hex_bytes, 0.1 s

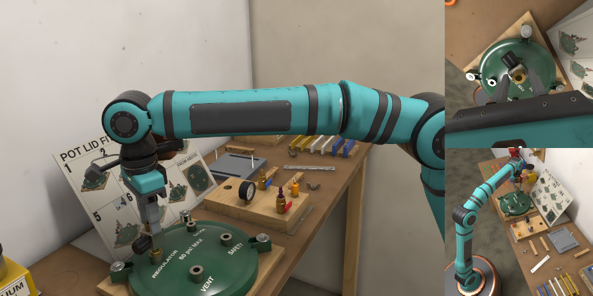R -179 395 607, 0 100 0, -55 0 83, 40. Camera 1429, -3 37 93, 100 8 0

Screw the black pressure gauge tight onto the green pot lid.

7E57FD7B08027FD699A3B
